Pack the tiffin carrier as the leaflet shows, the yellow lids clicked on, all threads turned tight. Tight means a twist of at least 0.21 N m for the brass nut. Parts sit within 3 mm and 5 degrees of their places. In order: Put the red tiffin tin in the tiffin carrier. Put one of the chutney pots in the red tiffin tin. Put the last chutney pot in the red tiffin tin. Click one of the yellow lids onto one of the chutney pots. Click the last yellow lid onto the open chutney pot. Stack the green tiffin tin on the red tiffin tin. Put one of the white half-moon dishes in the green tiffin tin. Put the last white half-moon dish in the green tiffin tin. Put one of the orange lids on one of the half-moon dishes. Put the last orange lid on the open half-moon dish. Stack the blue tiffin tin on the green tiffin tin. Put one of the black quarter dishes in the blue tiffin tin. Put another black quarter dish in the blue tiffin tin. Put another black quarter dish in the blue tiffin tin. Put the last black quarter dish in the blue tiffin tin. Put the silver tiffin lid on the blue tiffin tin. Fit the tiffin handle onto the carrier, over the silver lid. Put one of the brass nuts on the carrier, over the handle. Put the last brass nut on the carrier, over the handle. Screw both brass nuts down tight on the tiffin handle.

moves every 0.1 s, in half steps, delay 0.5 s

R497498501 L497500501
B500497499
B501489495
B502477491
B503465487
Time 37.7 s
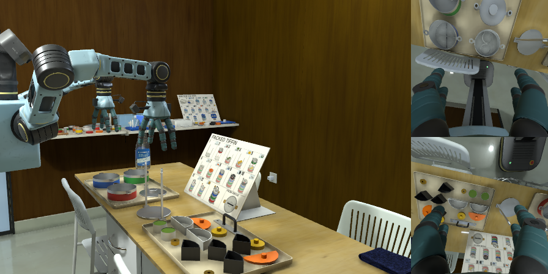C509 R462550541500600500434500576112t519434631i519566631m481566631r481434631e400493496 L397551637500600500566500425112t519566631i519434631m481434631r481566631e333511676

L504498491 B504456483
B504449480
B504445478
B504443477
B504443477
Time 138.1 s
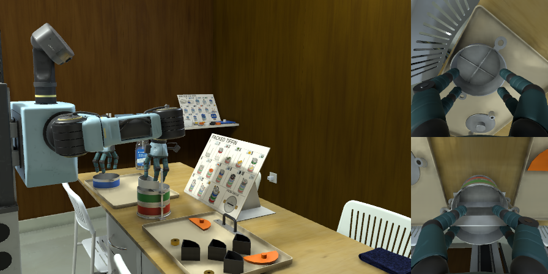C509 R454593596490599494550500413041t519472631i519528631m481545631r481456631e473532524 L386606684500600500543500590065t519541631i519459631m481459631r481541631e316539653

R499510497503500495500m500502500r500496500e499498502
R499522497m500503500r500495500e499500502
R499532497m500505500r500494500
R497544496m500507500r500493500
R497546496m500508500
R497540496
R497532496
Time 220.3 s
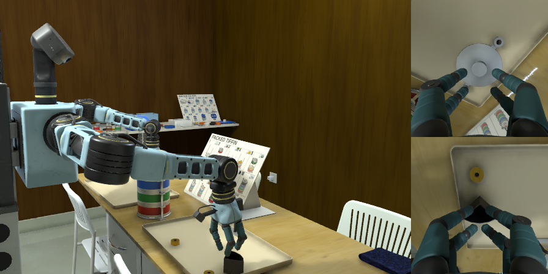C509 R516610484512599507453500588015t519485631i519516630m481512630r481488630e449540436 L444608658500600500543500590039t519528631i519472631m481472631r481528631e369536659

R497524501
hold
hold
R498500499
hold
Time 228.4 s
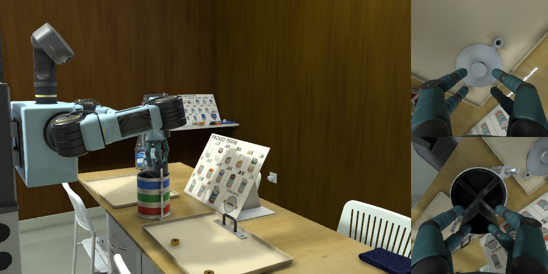C509 R457577594507600499526499597052t519466631i519534631m481523630r481477630e473524520 L444608658500600500543500590039t519528631i519472631m481472631r481528631e369535659

R497530496499500502500m500510502r500490502
R500538496m500513502r500488502
R502544496m500515502r500485502
R502542496m500517502r500482502
R502536496
R500528496
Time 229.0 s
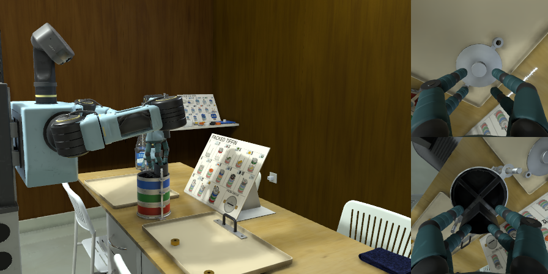C509 R457578594507600499526499597052t519466631i519534631m481523631r481477631e473525520 L444608658500600500543500590039t519528631i519472631m481472631r481528631e369535659

R499522497m500505500r500495500
R499518497m500508500r500493500
R499512497m500510500r500491500
R499506497m500513501r500488501
Rm500515501r500485501
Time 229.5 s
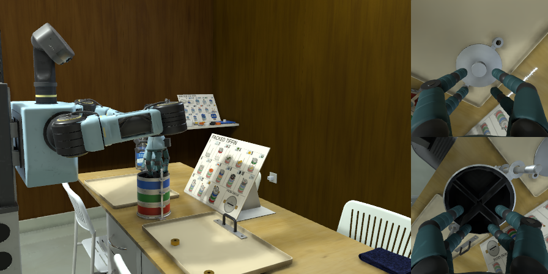C509 R458587593506600498526500596052t519466631i519534631m481523631r481477631e474528520 L444608658500600500543500590039t519528631i519472631m481472631r481528631e369535659

Rm500517502r500483502
hold
hold
Rm500489502r500511502
hold
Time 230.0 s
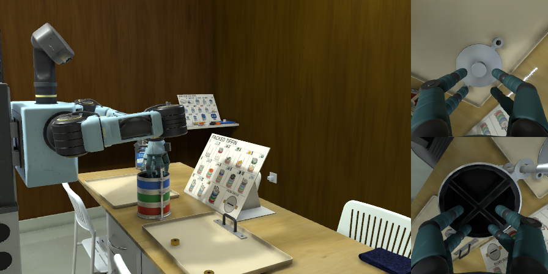C509 R458590593506600498526500596052t519466631i519534631m481523630r481477630e474530520 L444608658500600500543500590039t519528631i519472631m481472631r481528631e369535659

hold
hold
hold
hold
hold
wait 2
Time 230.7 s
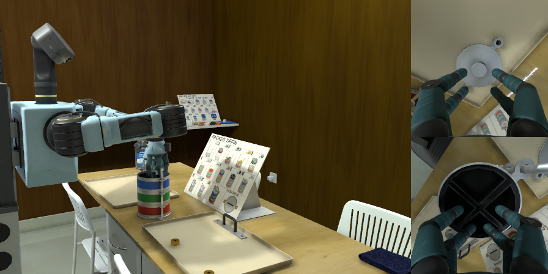C509 R458590594506600498526500597052t519466631i519534631m481513632r481488632e474530520 L444608658500600500543500590039t519528631i519472631m481472631r481528631e369535659

R499478497 L499514497
R502452496 L499532497
R511418492 L500556496
R523398485 L499570497
R544408470500510500500 L499568497
R564432456502522501500 L499556497
R585474446501536503500 L498534495
R598510437501542503500 L499516497
R606538435501542503500 L499504497500500500500
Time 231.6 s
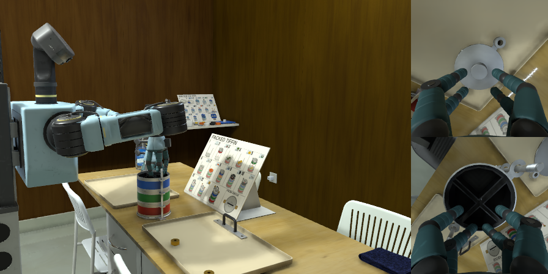C509 R459579593506600498526500597052t519466631i519534631m481512632r481488632e474525519 L444616658500600500543500590039t519528631i519472631m481472631r481528631e371538658

R607554433501542503500e517522439
R607560433501540503500e513526442
R607564433502540501500 L498498499
R606564435502538501500
R606564435502538501500
